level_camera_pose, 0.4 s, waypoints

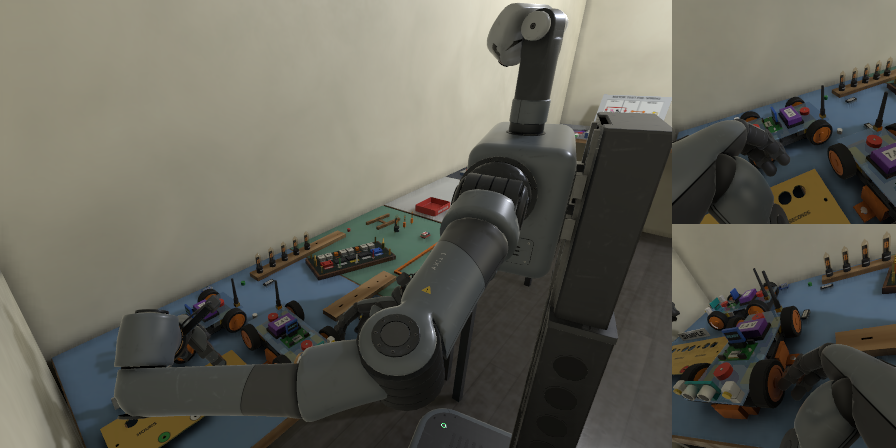R 17 594 641, -52 58 -63, -67 18 72, 67, tips 17 5 123, 27 88 124, 6 89 124, -13 40 67. L -263 509 537, 35 89 31, 67 0 -74, 68, tips 17 -4 124, 27 -89 124, 6 -88 124, -13 -40 66. Base. Camera 632, -1 42 91, 100 4 0
R504648410448558437433518572067t500500500i500500500m500500500r500500500 L434627384535589531567500426068t500500500i500500500m500500500r500500500 B500500500

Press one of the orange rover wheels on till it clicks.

R502649407450558436431518570068i500502500 L435627385534589530567500426068
